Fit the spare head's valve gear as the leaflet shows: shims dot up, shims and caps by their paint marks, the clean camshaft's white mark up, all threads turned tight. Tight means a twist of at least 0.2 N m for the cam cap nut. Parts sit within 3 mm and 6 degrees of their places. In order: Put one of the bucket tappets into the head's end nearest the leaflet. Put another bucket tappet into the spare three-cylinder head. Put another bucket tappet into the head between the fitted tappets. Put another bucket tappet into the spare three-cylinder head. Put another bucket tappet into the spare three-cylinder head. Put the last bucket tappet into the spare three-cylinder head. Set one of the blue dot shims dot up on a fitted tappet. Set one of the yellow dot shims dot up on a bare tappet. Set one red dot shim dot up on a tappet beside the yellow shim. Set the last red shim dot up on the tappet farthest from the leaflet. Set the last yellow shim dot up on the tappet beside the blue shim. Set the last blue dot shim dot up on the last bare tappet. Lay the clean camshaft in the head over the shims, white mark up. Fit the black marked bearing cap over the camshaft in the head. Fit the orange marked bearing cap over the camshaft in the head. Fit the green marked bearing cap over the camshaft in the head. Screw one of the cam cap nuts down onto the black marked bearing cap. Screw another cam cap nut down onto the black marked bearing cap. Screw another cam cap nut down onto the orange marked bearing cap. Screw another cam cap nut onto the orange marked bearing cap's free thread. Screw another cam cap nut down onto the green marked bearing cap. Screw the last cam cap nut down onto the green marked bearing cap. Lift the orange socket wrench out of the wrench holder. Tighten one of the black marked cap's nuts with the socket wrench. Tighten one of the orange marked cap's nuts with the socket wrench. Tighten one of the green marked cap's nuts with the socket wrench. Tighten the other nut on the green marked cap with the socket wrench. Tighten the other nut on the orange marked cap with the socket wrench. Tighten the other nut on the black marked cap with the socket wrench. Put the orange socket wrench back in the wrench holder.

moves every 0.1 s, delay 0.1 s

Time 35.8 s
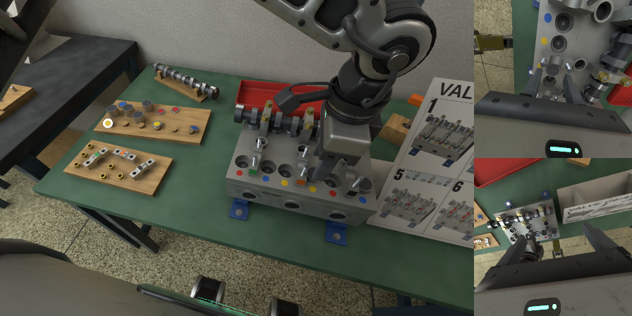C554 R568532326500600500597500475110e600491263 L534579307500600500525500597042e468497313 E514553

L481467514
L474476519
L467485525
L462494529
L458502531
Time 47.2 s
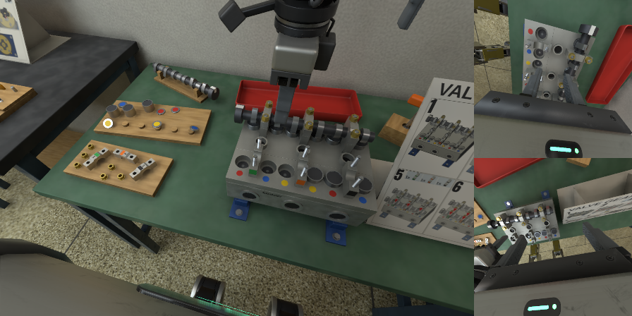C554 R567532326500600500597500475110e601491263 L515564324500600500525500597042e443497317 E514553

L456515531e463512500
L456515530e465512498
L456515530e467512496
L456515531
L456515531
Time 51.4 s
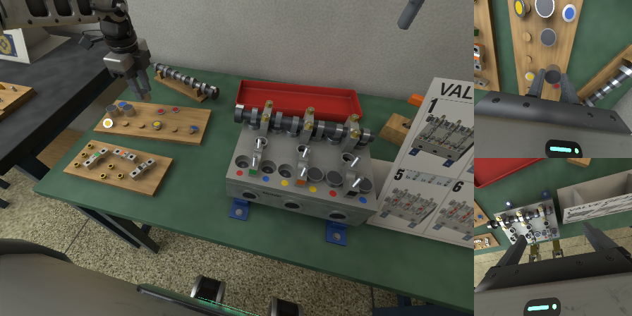C554 R568532326500600500597500475110e601491263 L433595378500600501526500597031e406521313 E514553

L530480459
L535483460
L539484463
L541484465
L543484467e510486504
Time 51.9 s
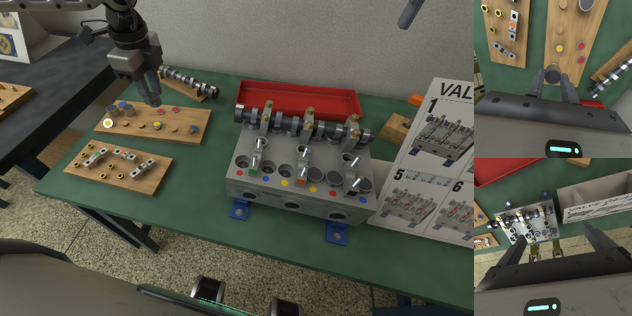C554 R568532326500600500597500475110e601491263 L449583357499600501525500597031e399514307 E514553

L543484468e514485506
L544484470e519484508
L545484470
L545484471
L545484472
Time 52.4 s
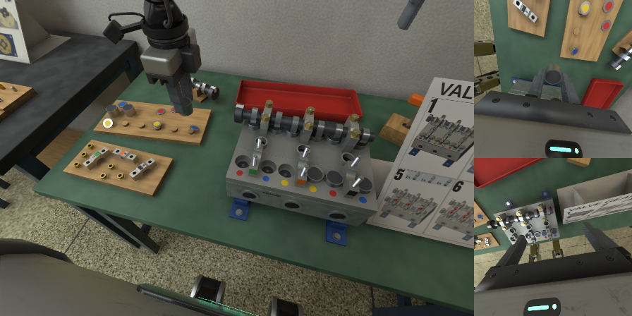C554 R568532326500600500597500475110e601491263 L473575340499600500525500597031e408507311 E514553

L545484473
L546485473e536484508
L546488472e539484506
L547491472500500499500e542487504
L547495472e544491503
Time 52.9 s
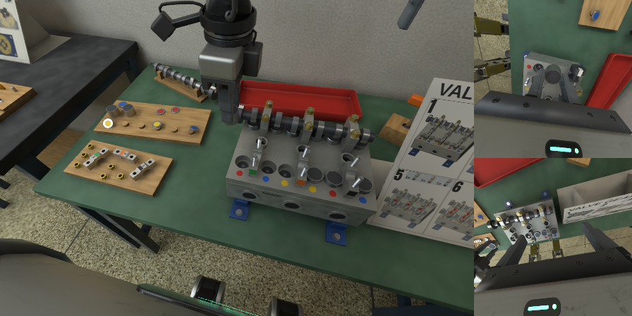C554 R567532326500600500597500475110e601491263 L497567325499600500525500597031e427499316 E514553

L545500473e544495502
L539509477e540500502
L531518482e534505502
L520528488
L511535493
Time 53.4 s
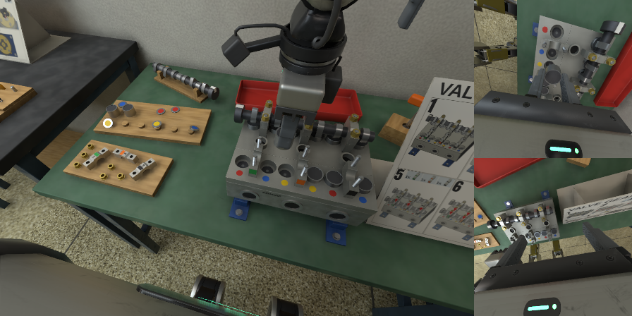C554 R567532326500600500597500475110e600491263 L519569311500600500525500597031e449497317 E514553

L504534498
L501527500
L500516500
hold
hold
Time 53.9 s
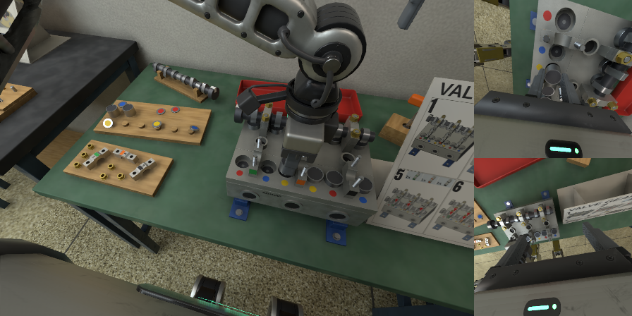C554 R567532326500600500597500475110e601491263 L522585309500600500525500597031e455504319 E514553

hold
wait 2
L500502500
L500504500
L500505500500500501500
L500505500
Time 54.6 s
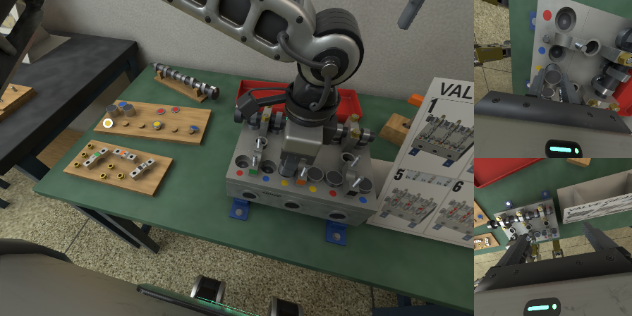C554 R568532326500600500597500475110e601491263 L522585309500600500525500597031e455504319 E514553

L500506500
L500506500
L500505500
L500504500
L500503500
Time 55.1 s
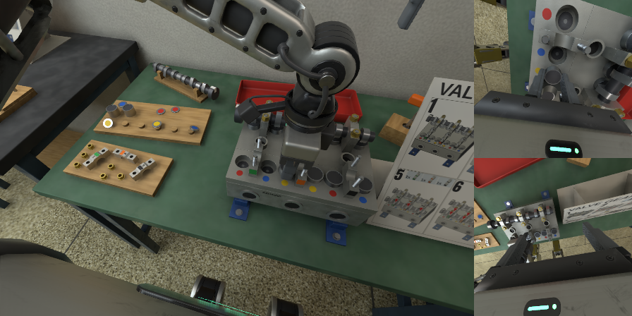C554 R568532326500600500597500475110e601491263 L522588309499600500525500597031e457506320 E514553

hold
hold
hold
L500500500500500500511
hold
hold
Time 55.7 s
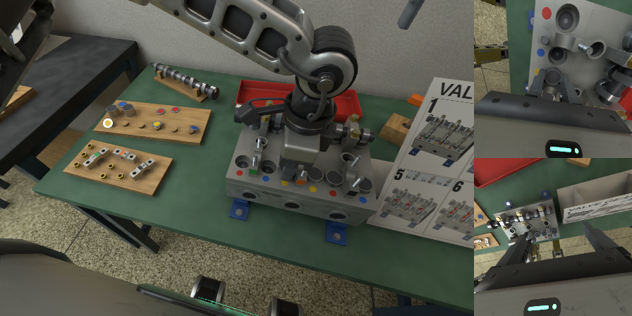C554 R568532326500600500597500475110e601491263 L522589309499600500525500597041e457506320 E514553

hold
L500493500
L499480500
L496468502
L492462505
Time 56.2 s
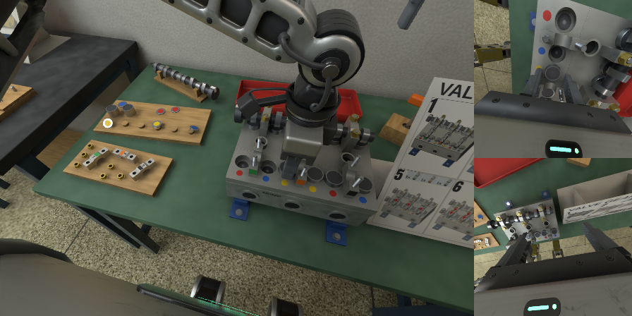C554 R567532326500600500597500475110e600491263 L522584309499600500525500597042e456505319 E514553

L484465510e477482495
L475474516e470487496
L467484521e463495498
L460493526e458501498
L457501528
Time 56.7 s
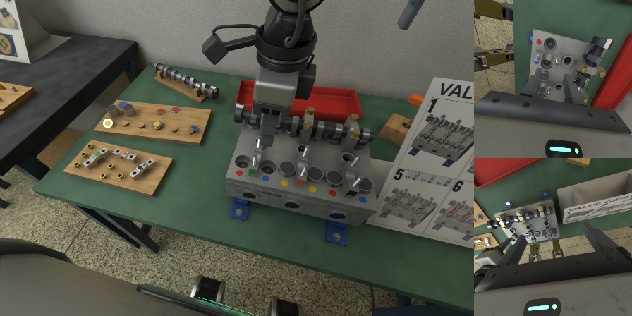C554 R568532326500600500597500475110e601491263 L509569318500600500525500597042e441498317 E514553

L456506528
L456510528
L456512528
L456512528500500500504
L456511528e469510490
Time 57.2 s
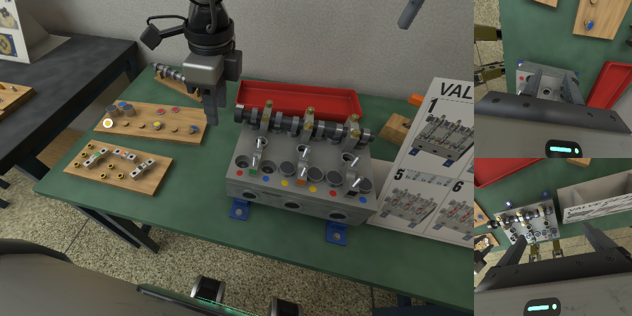C554 R568532326500600500597500475110e601491263 L486574333500600500525500597043e419503315 E514553

L457512528
L457512528
L456512528
L456511528
L457511528
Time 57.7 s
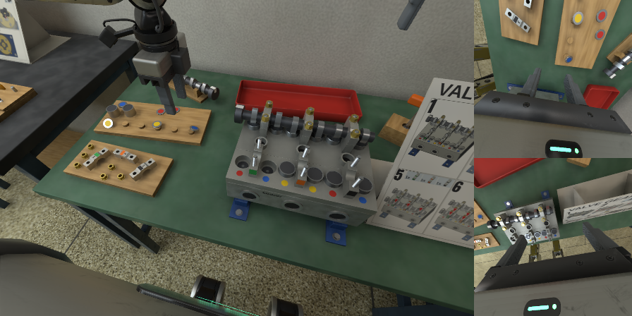C554 R568533326500600500597500475110e601491263 L462580348500600500526500597046e404510310 E514553

L457512528e488508493
L456512528e490508494
L457512528e493508496
L457513527
L457513528
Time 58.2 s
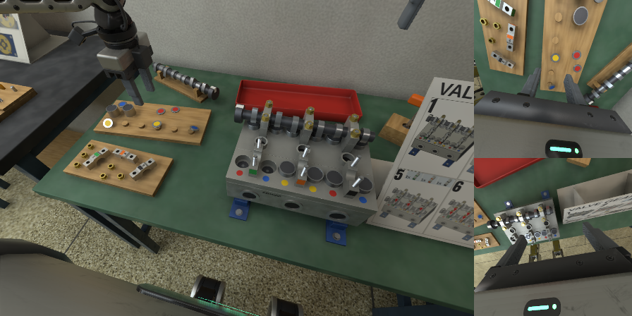C554 R568532326500600500597500475110e601491263 L438587363500600500525500597046e397516306 E514553

L458515527
L459518526
L467520522
L478520515
L489514508
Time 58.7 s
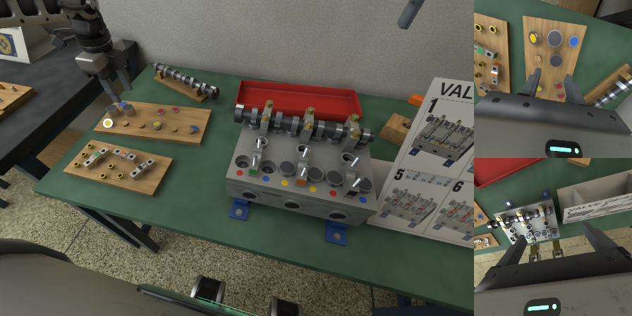C554 R568532326500600500597500475110e601491263 L418596376500600500525500597046e399522309 E514553

L496506503
hold
hold
L500500500
L500502500
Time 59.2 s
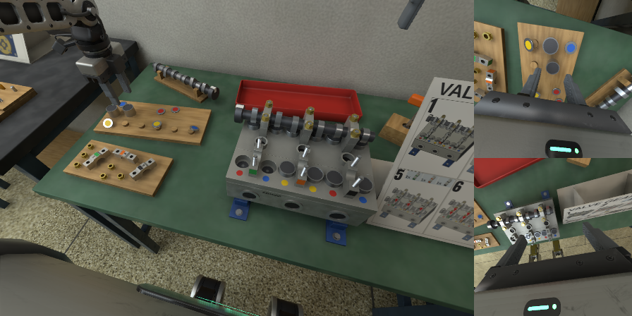C554 R568532326500600500597500475110e601491263 L416599378500600500525500597046e400524310 E514553

L501510500
L501518500
L501519500
L500516499
L500513500
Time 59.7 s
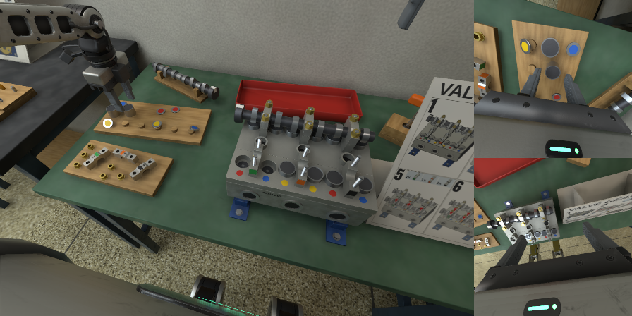C554 R568532326500600500597500475110e601491263 L416605378500600500526500597046e401527311 E514553

L500511500
hold
L500502500
hold
L500500500500500500460
L500500500500500500460
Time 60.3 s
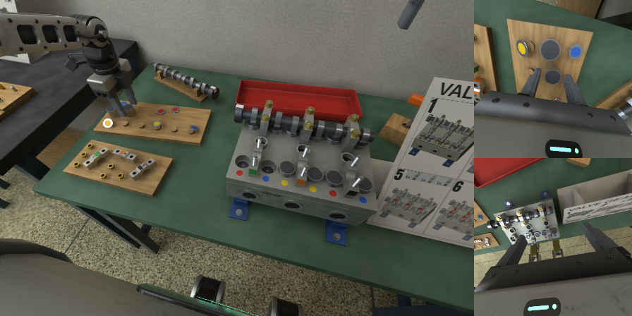C554 R567532326500600500597500475110e601491263 L416609378500600500525500597046e402529311 E514553

L500500500500500500465
hold
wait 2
L501486499
L504472497e495484497
L512464492e492478493
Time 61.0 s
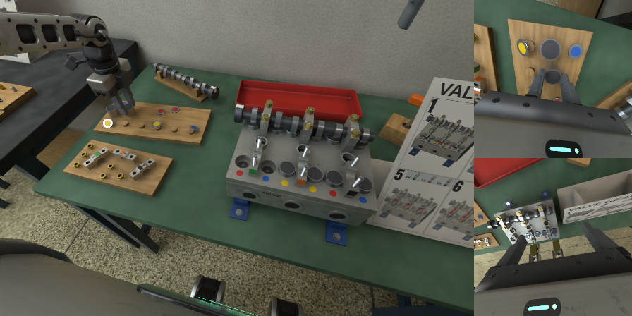C554 R568532326500600500597500475110e601491263 L416607377500600500525500597031e402528311 E514553

L522464485
L531467479
L537472475
L541476473
L542480472
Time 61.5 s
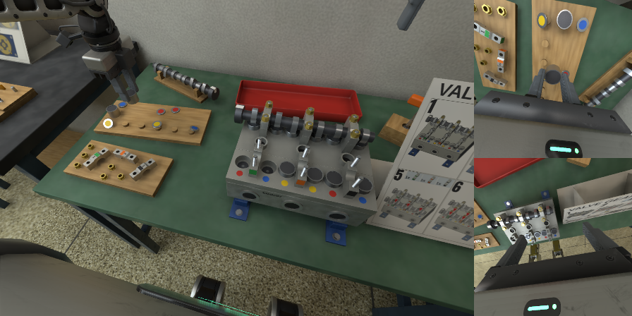C554 R568533326500600500597500475110e601491263 L429590369500600501526499597031e397518306 E514553

L543482471
L543484471e507487502
L543484471e510486504
L543484471e513487506
L544483471e516487508
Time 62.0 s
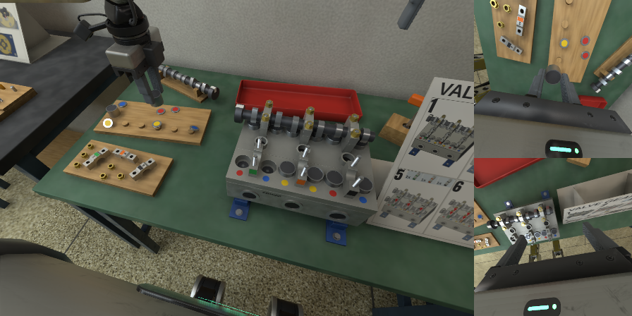C554 R568532326500600500597500475110e601491263 L452580353499600501525500597031e399512306 E514553

L544484471e519486509
L543484471e521485509
L543484471e524485509
L543483471e527485509
L543484471e530484508
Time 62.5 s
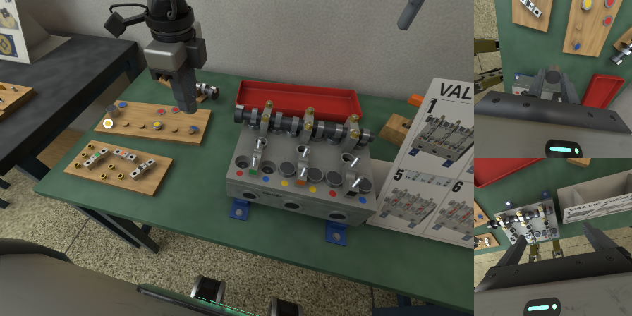C554 R567533326500600500597500475110e601491263 L476571337499600500525500597031e410504311 E514553

L543485471e533484507
L544487471e536485506
L545491470e539488506
L543498471e540491505
L537510475e537497505
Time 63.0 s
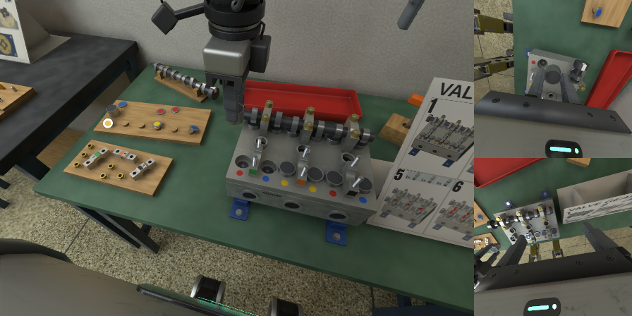C554 R568532326500600500597500475110e601491263 L499564321499600500525500597031e429496315 E514553

L530521480e532504505
L519533488e524511507
L510540494e517516508
L504537497e510515507
L501528499
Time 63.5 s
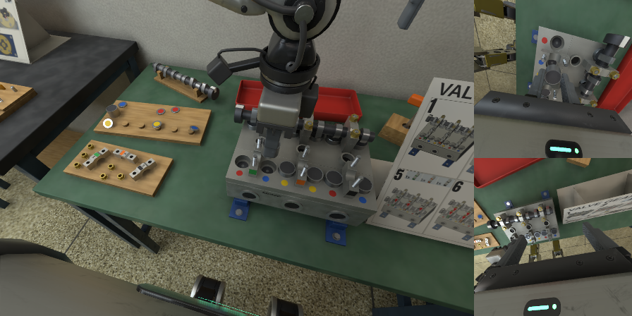C554 R567532326500600500597500475110e600491263 L513577312499600500525500597031e445499318 E514553

L500514500
hold
L500500500
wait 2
L500502500
L500504500
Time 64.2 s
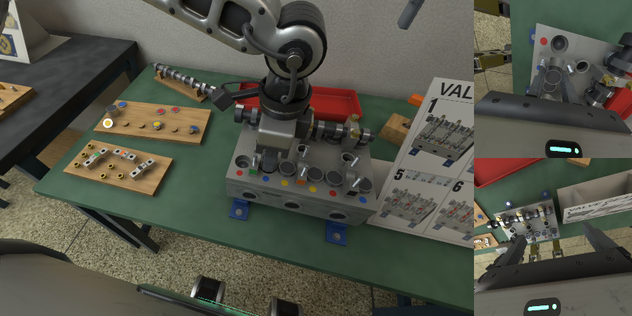C554 R568532326500600500597500475110e601491263 L513584312500600500525500597031e447502319 E514553

L500506500
L500506500
L500505500
L500505500
L500506500
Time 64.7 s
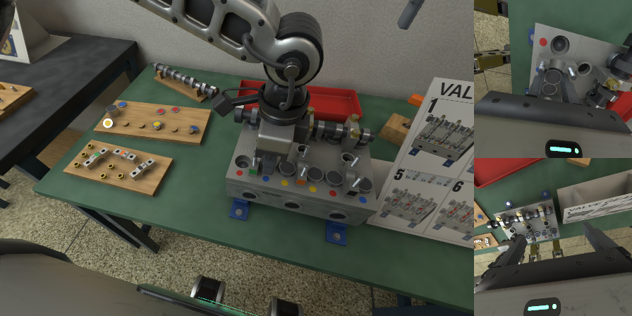C554 R568532326500600500597500475110e601491263 L513587312500600500525500597031e447504320 E514553

L500506500
hold
hold
hold
L500500500500500500511
hold
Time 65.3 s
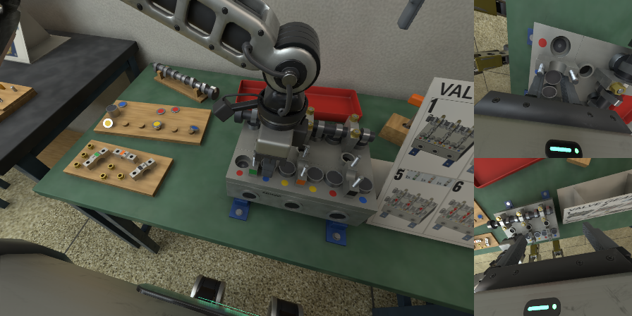C554 R568532326500600500597500475110e601491263 L513589312500600500525500597031e448505320 E514553

hold
hold
L500493500
L500480500
L497469502500501500500
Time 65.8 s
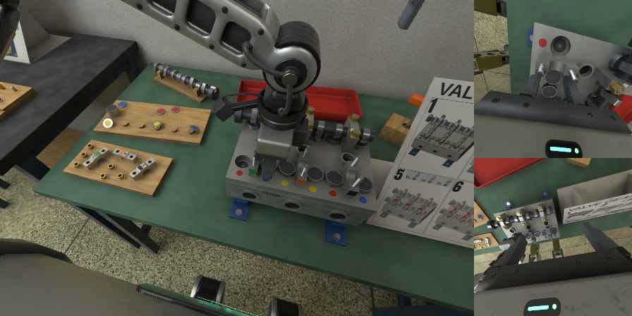C554 R568532326500600500597500475110e601491263 L513588312500600500525500597042e448504320 E514553

L492464505500503500500
L483467510500504500500
L474475515500505500500
L466485520500505500500e463495493
L460495524500506500500
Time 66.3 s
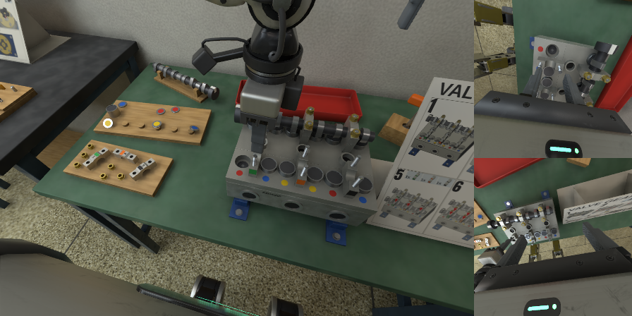C554 R568532326500600500597500475110e600491263 L507572316500600500531500595042e436498317 E514553

L456502526500506501500
L455509526499506501500
L456512526500505500500
L456514527500505500500
L456514526500506501504e468513488
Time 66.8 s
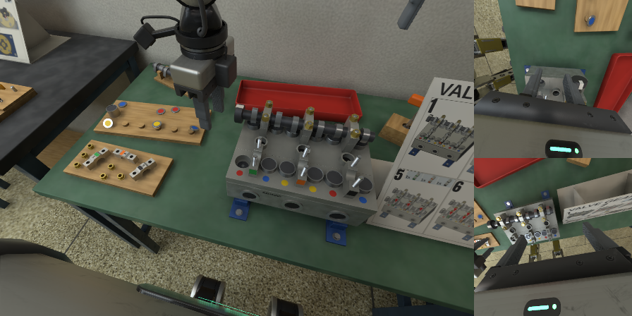C554 R568532326500600500597500475110e601491263 L484573329500600500541500591042e415504313 E514553

L456514526500506501500e473512488
L457513527501506500500e474513487
L456514526500506500500e477514488
L456514526500506501500e481513489
L456514526500506501500e484512490
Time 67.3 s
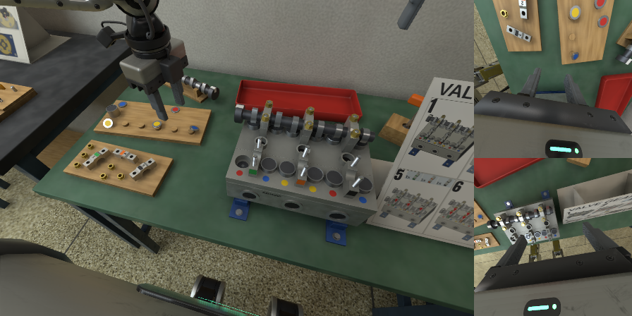C554 R568532326500600500597500475110e601491263 L460581344501600500550500586046e399511307 E514553

L457514526500506500500e487510491
L456514526501506500500
L456514526501506500500
L457514526500506500500
L457514526500506501500
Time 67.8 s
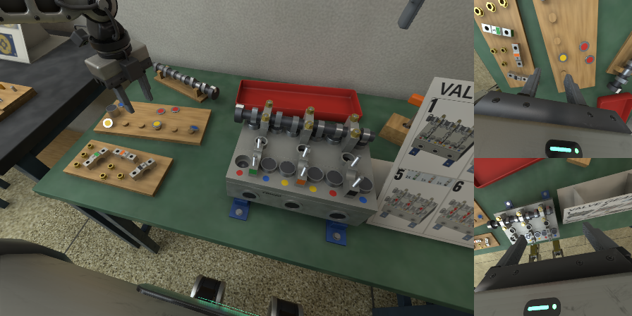C554 R568532326500600500597500475110e601491263 L436588358501600500560500580046e393517302 E514553

L457514526500506501500
L457514526501506500500
L457513526501506500500
L462511523500505500500
L472509517500504501500
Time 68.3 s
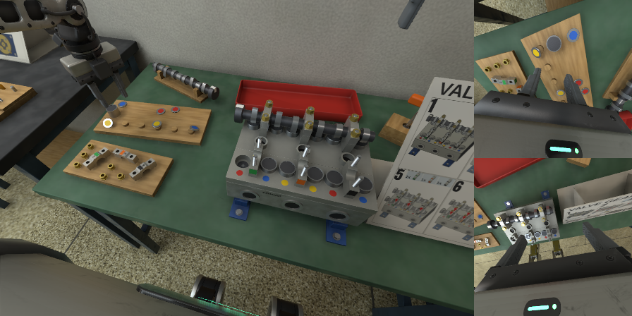C554 R568532326500600500597500475110e601491263 L412596372500600500568500573046e394523305 E514553

L483506511
hold
L499500501501500500500
hold
hold
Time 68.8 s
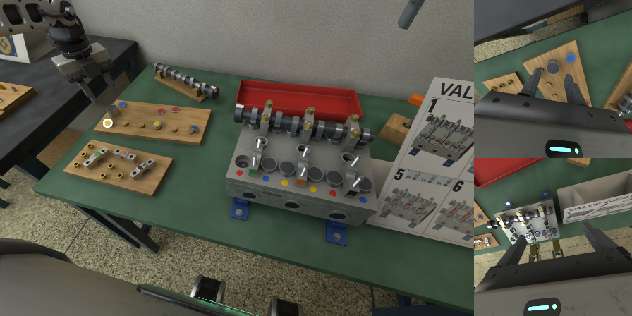C554 R568532326500600500597500475110e600491263 L404599377500600500571500571046e397526308 E514553

L500510500e503500503
L501519500
L501520500
L500515500
L500512500
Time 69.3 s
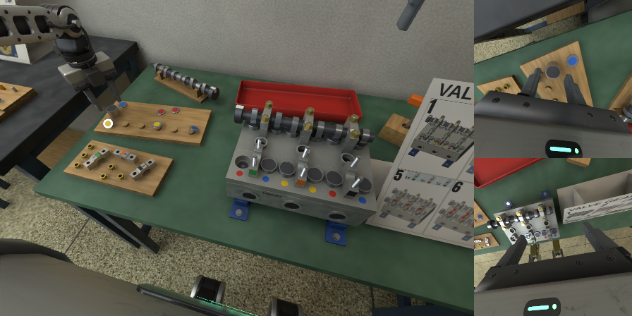C554 R567533326500600500597500475110e601491263 L404605377500600500571500571046e398528309 E514553

L500510500
L500507500
hold
hold
L500500500500500500460
